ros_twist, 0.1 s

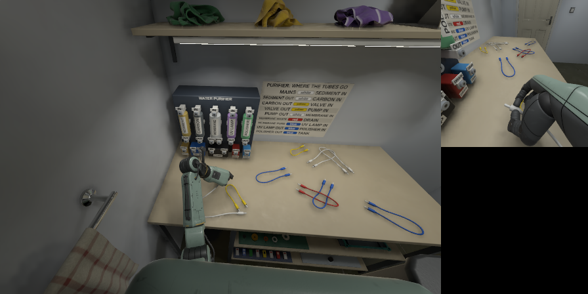R 65 -597 60, -3 -51 -86, -97 24 -11, 0, tips 22 47 127, 25 73 130, 8 54 76, -14 52 67. Base. Head -86 43. Camera 36 -82 758, 5 -73 -68, -100 -7 0

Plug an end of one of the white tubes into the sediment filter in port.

twist: {linear: {x: 0.063, y: -0.093, z: 0.249}, angular: {x: -0.45, y: -0.58, z: 0.21}}
gripper: {position: 0.000}
thumb: {thumb_x: 0.000, thumb_y: 0.000, thumb_z: 0.000}
index: {index_x: 0.000, index_y: 0.000, index_z: 0.000}
middle: {middle_x: 0.000, middle_y: 0.000, middle_z: 0.000}
ring: {ring_x: 0.000, ring_y: 0.000, ring_z: 0.000}
cmd_vel: {linear: {x: 0.000, y: 0.000}, angular: {z: 0.00}}
head: {pan: 0.00, tilt: 0.00}
